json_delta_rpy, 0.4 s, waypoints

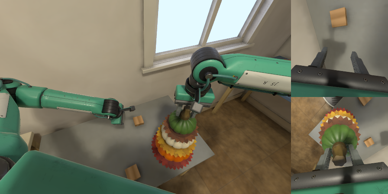R 427 -64 424, 0 0 -100, -10 99 0, 46. L 496 262 175, 37 1 -93, -91 -22 -36, 61. Base. Camera 133 21 792, 67 17 -72, 24 -97 0

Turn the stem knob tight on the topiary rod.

{"right": {"position": {"x": -0.2, "y": -0.7, "z": 0.0}, "rotation": {"roll": 0.0, "pitch": -0.2, "yaw": 0.1}, "grip": 0.34}, "left": {"position": {"x": -0.1, "y": -0.1, "z": 0.0}}, "base": {"forward": 0.1, "left": -0.1, "turn_left": 0.0}}
